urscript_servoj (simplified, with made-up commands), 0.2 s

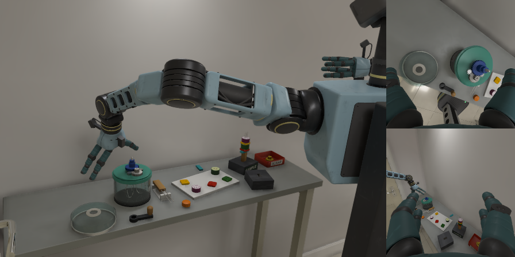R joints 35 42 -11 136 87 -54 86, 420 -48 477, 40 91 -7, 92 -40 2, 112, tips 19 -66 131, 19 66 131, -19 66 131, -19 -66 131. L joints 43 115 -72 84 -58 50 -78, 309 682 173, 31 5 -95, 72 -66 20, 112, tips 19 94 113, 19 -94 113, -19 -94 113, -19 93 114. Torso joints 779. Base. Camera -729 581 648, 94 -14 -33, -13 -99 5
right: servoj([0.6171, 0.7373, -0.1859, 2.3721, 1.5237, -0.9344, 1.4927])
right: rq_move(0)
right: set_thumb([0.019, -0.066, 0.131])
right: set_index([0.019, 0.066, 0.131])
right: set_middle([-0.019, 0.066, 0.131])
right: set_ring([-0.019, -0.066, 0.131])
left: servoj([0.7543, 2.0149, -1.2607, 1.4745, -1.0176, 0.8807, -1.3637])
left: rq_move(0)
left: set_thumb([0.019, 0.094, 0.113])
left: set_index([0.019, -0.094, 0.113])
left: set_middle([-0.019, -0.094, 0.113])
left: set_ring([-0.019, 0.093, 0.114])
set_torso([0.779])
set_base([0.000, 0.000, 0.0000])

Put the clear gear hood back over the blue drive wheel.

left: servoj([0.6747, 1.9603, -1.2273, 1.3420, -1.0151, 0.9956, -1.2009])
left: set_thumb([0.019, 0.095, 0.113])
left: set_index([0.019, -0.095, 0.113])
left: set_middle([-0.019, -0.095, 0.113])
left: set_ring([-0.019, 0.094, 0.113])
